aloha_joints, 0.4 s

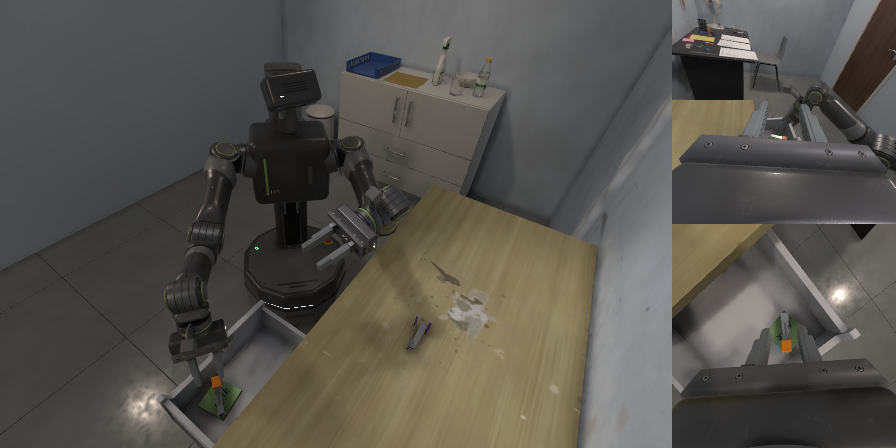R joints 77 18 38 20 -90 -7, 801 -246 141, 39 8 -92, 19 -98 0, 36. L joints 80 14 65 69 -74 160, 727 2 419, 43 -88 -19, -88 -46 13, 42. Torso joints 377. Camera 1179 -63 900, -74 17 -66, 18 98 5
[1.388, 0.246, 1.131, 1.209, -1.285, 2.797, 0.38, 1.336, 0.318, 0.655, 0.345, -1.577, -0.126, 0.32, 0.377]

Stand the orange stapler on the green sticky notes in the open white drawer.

[1.388, 0.246, 1.131, 1.209, -1.285, 2.797, 0.38, 1.392, 0.329, 0.623, 0.349, -1.605, -0.129, 0.33, 0.377]
